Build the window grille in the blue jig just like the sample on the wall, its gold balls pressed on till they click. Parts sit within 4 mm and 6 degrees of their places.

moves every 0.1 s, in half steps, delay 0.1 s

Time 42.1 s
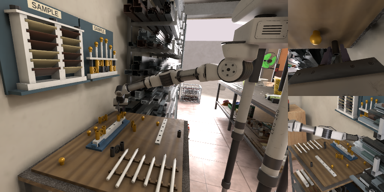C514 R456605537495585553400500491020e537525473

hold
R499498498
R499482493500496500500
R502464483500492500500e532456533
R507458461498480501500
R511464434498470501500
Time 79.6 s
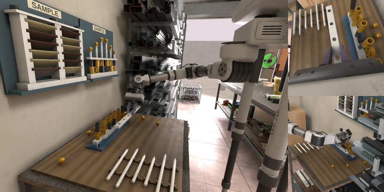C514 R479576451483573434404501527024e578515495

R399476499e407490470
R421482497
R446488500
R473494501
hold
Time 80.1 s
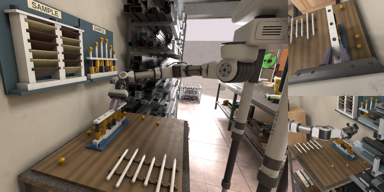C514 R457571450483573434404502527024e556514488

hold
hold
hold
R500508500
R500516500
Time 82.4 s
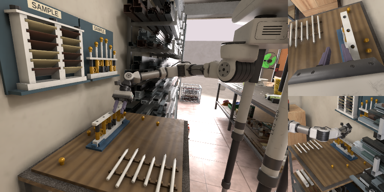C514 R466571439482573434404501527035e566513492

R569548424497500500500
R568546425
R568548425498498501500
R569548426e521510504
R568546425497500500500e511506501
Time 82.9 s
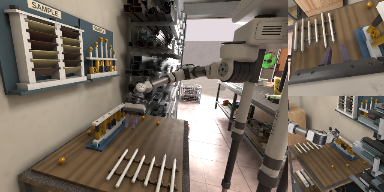C514 R486584417481571432404501527028e575517494

R568546425497500500500e503502500
R564544430497500500500e497502500
R550536444e494504499
R536524461498500501500e490500498
R519512479
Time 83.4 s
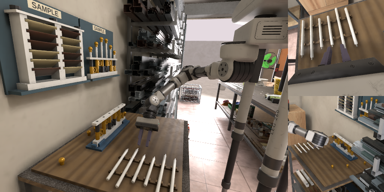C514 R502595400481570431404501527028e576518494

hold
hold
hold
hold
R497510490
R493520482
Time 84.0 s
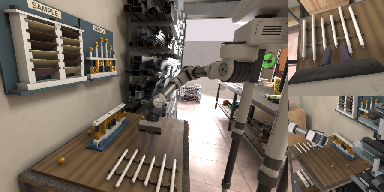C514 R505597396481570431404501527028e575517494

R493526475
R492526473
R493524475
R495520481500500500472
R497510490
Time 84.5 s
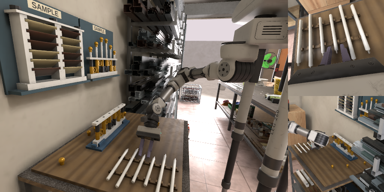C514 R504604390481570431404501528028e568521492

hold
R500500500
hold
hold
R500498500
R498478501502500499500
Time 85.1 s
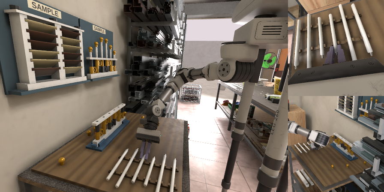C514 R503605389481570431404501528010e566522491

R494456502504500499500e490456503
R478436510517498496500e457408494
R461426519532496492500
R448420524544496491500
R442418526548496490500
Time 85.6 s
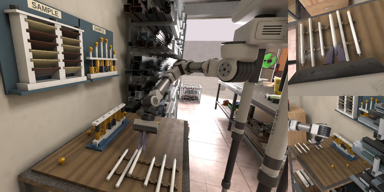C514 R499593391484579440403500526010e558504489

R439416529549496491500e430378433
R439416529549494491500e438398429
R440416530551494490500e444438437
R440416530551496490500e447478447
R440416530551496490500e446494449
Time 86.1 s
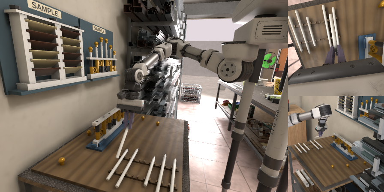C514 R485573397493597476402498521010e541477473

R440414530551496490500e444492440
R440412530551496490500e441500437
R438414532551496490500e442500428
R435424534551496490500e444488414
R431436535552494489500e449478402
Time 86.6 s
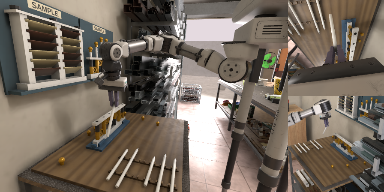C514 R468548406502597526401498516010e527476457

R425456537554494490500e449492398
R424476536551494490500e452504395
R435498531541496493500e461516413
R452508523527496496500e472522440
R474510516516498497500
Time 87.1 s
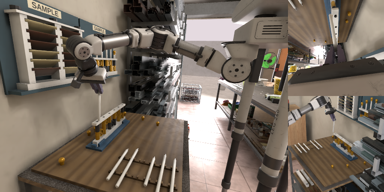C514 R451538413508578562401501512010e515474431

R491506508
hold
hold
hold
hold
R498502501
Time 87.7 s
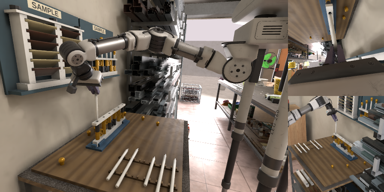C514 R447540415508571569401501511010e513477427

R498504501
hold
hold
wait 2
R501502502
R503506500
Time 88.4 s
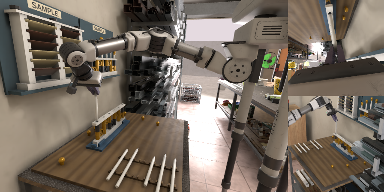C514 R446540416509571569401501511010e513477427

R503510500
R500510500
R500510500
R500512500
R500512500
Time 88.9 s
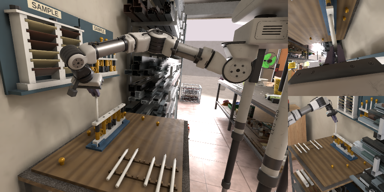C514 R447543416509571569401501511010e512478427

R500512500
R500510500
R499510498
R499506498
hold
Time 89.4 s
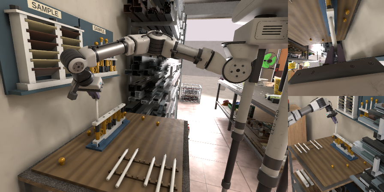C514 R447546415509571569401502511010e512480427

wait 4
R500498500
hold
hold
hold
R500518500
R500536500
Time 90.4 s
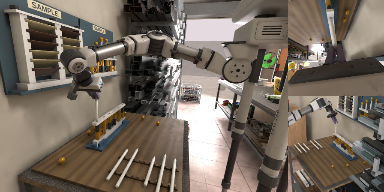C514 R447545415509571569401501511010e512480427

R500550500e495520497
R502554499
R502554499
R500554500
R500550500
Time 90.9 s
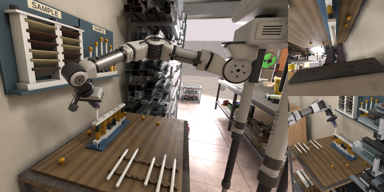C514 R447558415509571570401501511010e510486427

R500544500
R500536500
R500532500
R500526500500498500500e498506494
R500520500e500502497
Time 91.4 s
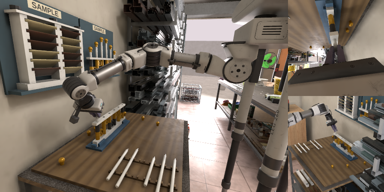C514 R447569415509571569401501511010e509493426

hold
hold
R500500500
hold
R500500500500500500516
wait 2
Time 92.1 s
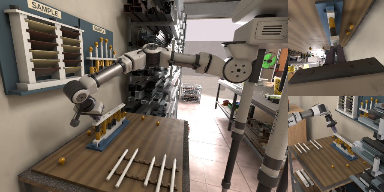C514 R447572415508572569401501510010e508494426

hold
hold
hold
R500498497
R497486484
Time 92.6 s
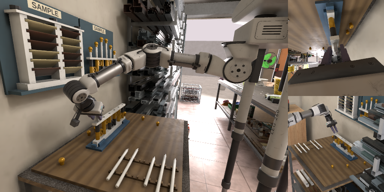C514 R447571415508572569401501510026e508494426

R496474470
R489476460497494500500
R482492455490488498500
R469522448483476495500
R456548445478464495513e495522484
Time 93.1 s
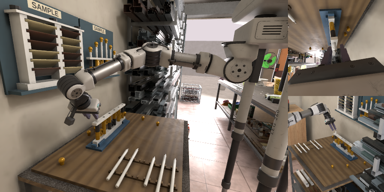C514 R444568406505575566400503504026e508493422

R451562442477458493500e495528481
R450564440474456493500e493534482
R450564438472454491500
R450564438472454494500
R453564438472456494500
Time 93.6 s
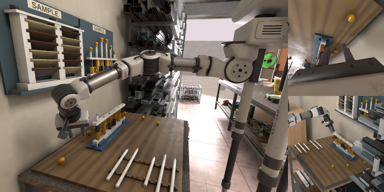C514 R433582392490587549405506469039e506502416

R455560441474458493500
R463550450478466495500
R473536463483474498500
R485518481492486499500
hold
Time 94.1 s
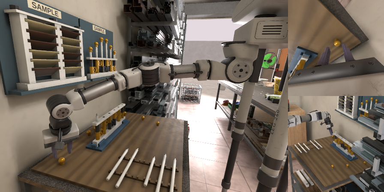C514 R423597378483596523421501438039e506514411

hold
hold
R497512503500498500500
R495526507
R493536508500496500500
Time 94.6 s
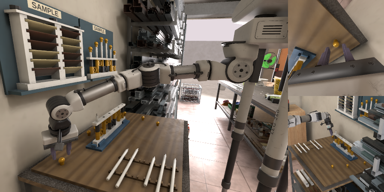C514 R422599378483596523422501437039e506515410

R492536509e503520487
R493534508500496500500e504514486
R493526508500496500460e504512489
R497514505e502512496
Re503504500
